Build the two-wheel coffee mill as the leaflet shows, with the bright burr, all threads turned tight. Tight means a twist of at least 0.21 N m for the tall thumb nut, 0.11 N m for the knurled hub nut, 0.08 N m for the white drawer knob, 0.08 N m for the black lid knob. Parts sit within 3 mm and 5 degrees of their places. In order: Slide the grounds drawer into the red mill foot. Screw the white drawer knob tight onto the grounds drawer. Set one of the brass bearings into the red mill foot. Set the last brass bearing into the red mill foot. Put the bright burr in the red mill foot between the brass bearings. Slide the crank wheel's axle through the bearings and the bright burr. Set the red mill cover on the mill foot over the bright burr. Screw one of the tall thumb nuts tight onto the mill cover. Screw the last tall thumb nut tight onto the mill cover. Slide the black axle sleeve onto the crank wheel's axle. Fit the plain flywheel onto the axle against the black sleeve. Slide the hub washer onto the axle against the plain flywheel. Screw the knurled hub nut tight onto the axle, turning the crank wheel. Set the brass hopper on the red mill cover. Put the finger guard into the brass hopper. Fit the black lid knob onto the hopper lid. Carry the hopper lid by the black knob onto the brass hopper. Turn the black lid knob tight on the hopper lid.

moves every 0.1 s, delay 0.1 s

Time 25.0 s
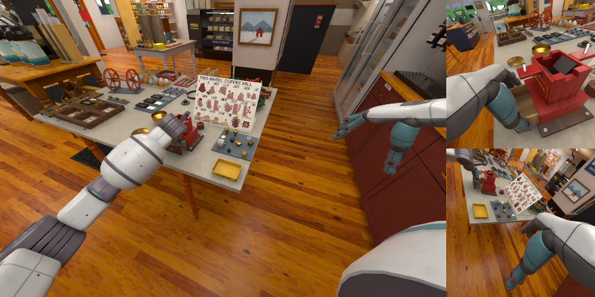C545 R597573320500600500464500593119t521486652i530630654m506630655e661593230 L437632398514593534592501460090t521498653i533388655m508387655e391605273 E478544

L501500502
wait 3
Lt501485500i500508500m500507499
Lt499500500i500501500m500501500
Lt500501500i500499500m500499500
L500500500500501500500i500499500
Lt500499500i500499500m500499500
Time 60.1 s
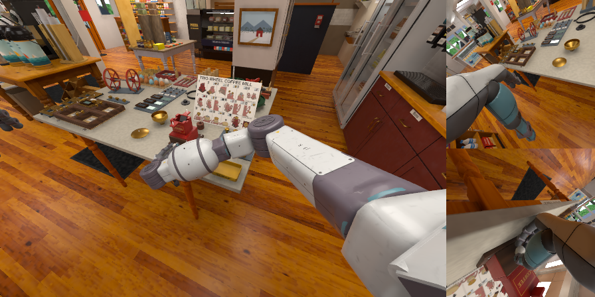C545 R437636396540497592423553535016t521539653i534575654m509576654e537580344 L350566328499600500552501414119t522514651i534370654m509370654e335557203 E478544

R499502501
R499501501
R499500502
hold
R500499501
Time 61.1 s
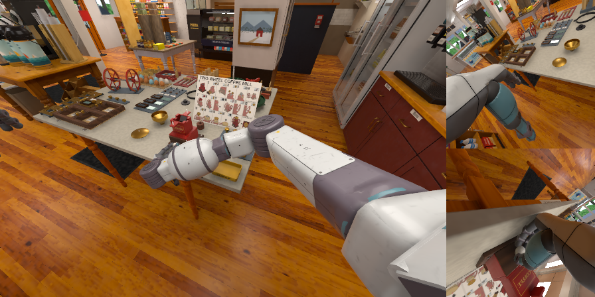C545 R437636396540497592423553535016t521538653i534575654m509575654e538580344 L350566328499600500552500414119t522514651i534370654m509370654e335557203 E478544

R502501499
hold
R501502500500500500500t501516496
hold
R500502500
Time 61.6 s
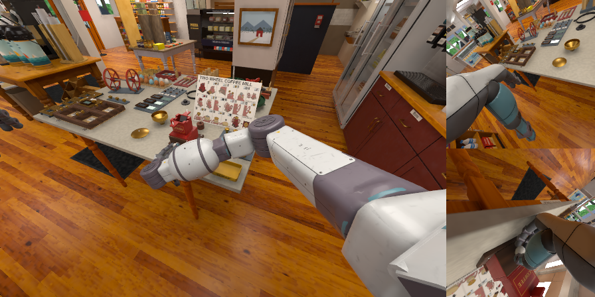C545 R437636396539497592423553535016t521538653i534575654m509575654e538580344 L350566328499600500552501414119t522514651i534370654m509370654e335557203 E478544

hold
R500501501
R500500502
hold
hold
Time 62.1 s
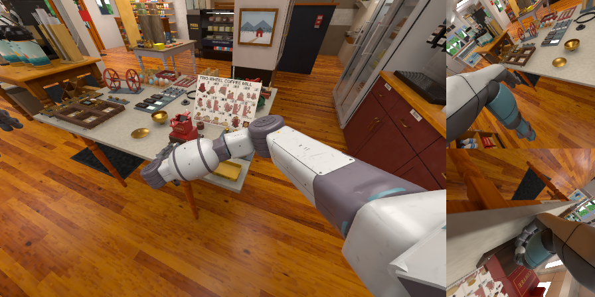C545 R437636396539497592423553535016t521538653i534575654m509575654e538580344 L350566328499600500552501414119t522514651i534370654m509370654e335557203 E478544

hold
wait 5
R500500500508500520500
R500500501516501540500e516529491
R502503501520501551500
R500500501520500549500t501512497i499496499m499492497e506536484
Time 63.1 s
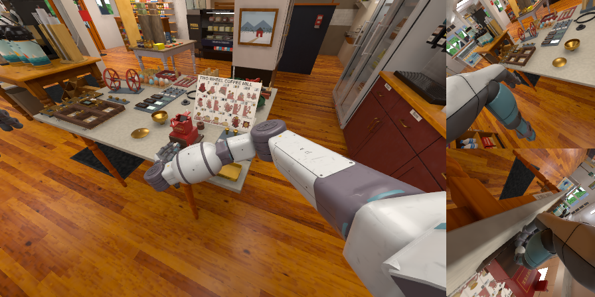C545 R437636397541498591411519541016t521538653i534575654m509575654e542589341 L350566328499600500552500414119t522514651i534370654m509370654e335557203 E478544

R500502500514499532500t500504499i500499500m500497499
R500501499507499514500t500499500i500501500m501500500
Rm500501500
R500501500500500498500t500499500i500501500
R500501500496500488500i500501500m500501500
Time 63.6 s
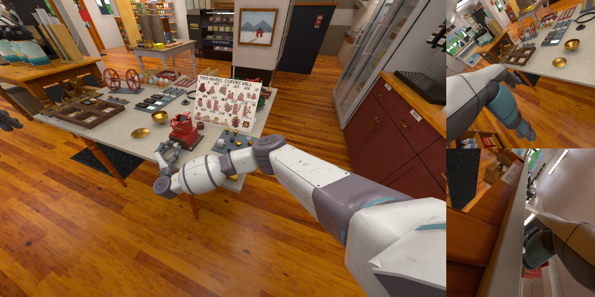C545 R437636397541499591411478540020t521537654i534576654m510577654e543596338 L350566328499600500552501414119t522514651i534370654m509370654e336557203 E478544

R500500500491500480500t500497500i500503500m500502500
R501495500489497486500t501495500i500506500m500506500
R501491501488494497500t501496500m500506500e518482510
R502488501487493504500m500504500
R500485502488493506500m500501500
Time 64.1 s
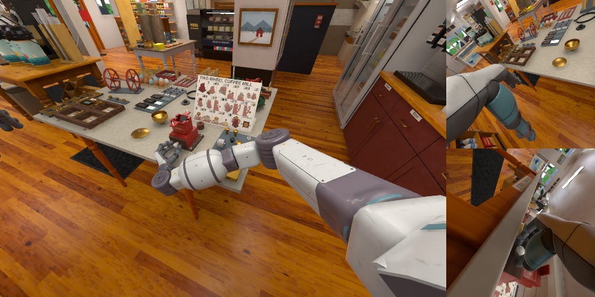C545 R437636397538504592407500538029t521532654i534582654m509582654e546590341 L350566328499600500552500414119t522514651i534370654m509370654e336557203 E478544

R495486503492495504500
R489489505t500501500
R489511504e490504498
R497534500e492515494
R515533494e509515494
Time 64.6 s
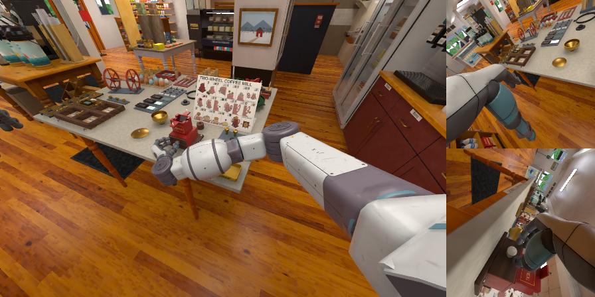C545 R433632399531516594405499531030t520532654i534583654m509584654e550586343 L350566328499600500552501414119t522514651i534370654m509370654e335557203 E478544

R526514491t507505499e524506498
R523482493500500501500e525490504
R509464497t500501500e513482508
R489466507t499500500m499490498e493484506
R477487512m499491498e478495502
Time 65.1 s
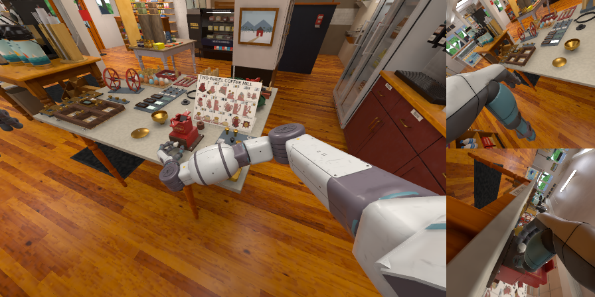C545 R440631395530517594405499531035t522533653i536591656m509586655e556584343 L350566328499600500552500414119t522514651i534370654m509370654e336557203 E478544

R479517509i498493499m500498500e476510495
R493539502i499499500e487519492
R513533494m500502500
R526513491t506505500i500501500m500501500
R522481493
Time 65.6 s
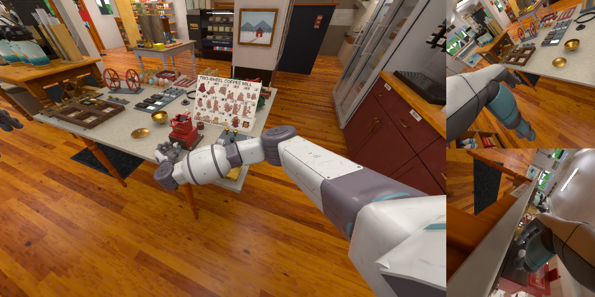C545 R437640397531516594405499532031t520532653i533583654m509583654e554589342 L350566328499600500552500414119t522514651i534370654m509370654e336557203 E478544

R509463498t501501500e513481508
R490466507m499490498e493482507
R477487511i499493499m500492498e477494502
R479518509i499492499m500498500e476510496
R492538502i500498500m500501500e486519492
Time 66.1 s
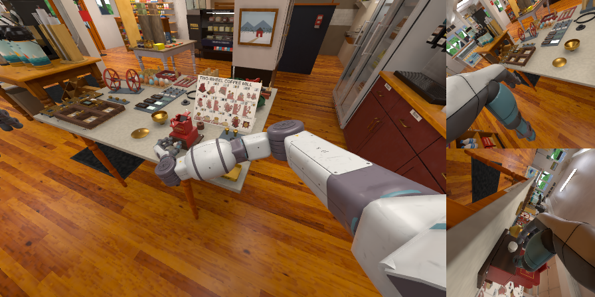C545 R435630398531516594405499532029t522533653i534584654m509582654e550586344 L350566329499600500552501414119t522514651i534370654m509370654e335557203 E478544

R513533495e508515494
R525515491i500501500m500501500e522506498
R522503492
R511500495
Rm499490498
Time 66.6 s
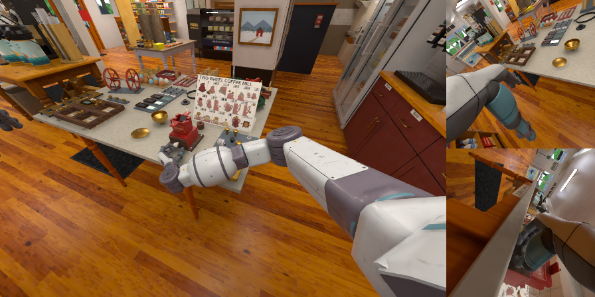C545 R440640395530516594405499531034t521533653i534583654m510592657e555589342 L350566328499600500552500414119t522514651i534370654m509370654e335557203 E478544

Rm499487497
Rm499486496
Rm499484495
Rm499483495
Rm499481494
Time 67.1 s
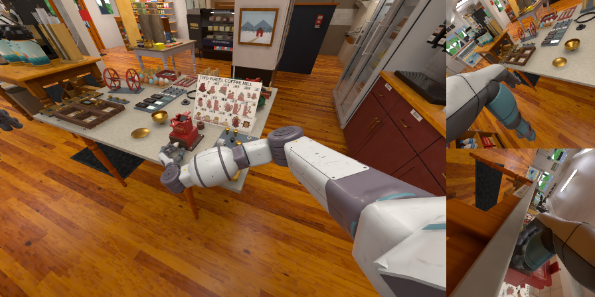C545 R441640395530517594405499531034t522533653i534583654m510592656e556589342 L350566328499600500552500414119t522514651i534370654m509370654e336557203 E478544

Rm498480494
R504485500m498479493
R503465500m498478492e507484506
R494461505m498477492e497482507
R481478509m498477492e482490503
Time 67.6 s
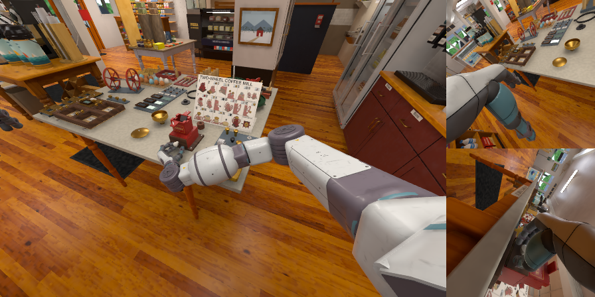C545 R440633395530517594405500531031t522533653i535589655m509581653e556584343 L350566328500600500552500414119t522514651i534370654m509370654e336556202 E478544

R478509509i499493499m500502501e476507497
R486534505m501512505e482518493
R506538497m501514505e502518493
R523520491i500501500m501509503e520508497
R525488492i500501500e525493503
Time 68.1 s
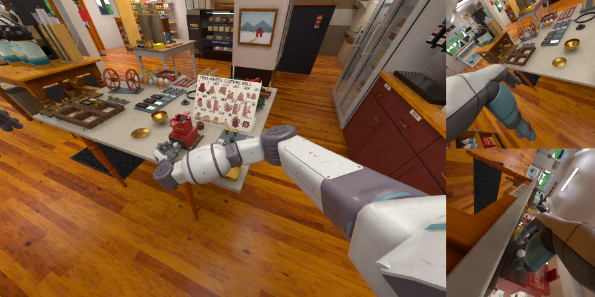C545 R435639398531516594405499532030t520530653i534582654m509579653e550589342 L350566328499600500552500414119t522514651i534370654m509370654e336557203 E478544

R515466495e519483507
R495463504m499492498e500483507
R479480511i499495499m499490497e481491503
R477509511i498491499m500497500e475505498
R487534505i499497500m500500501e482517493
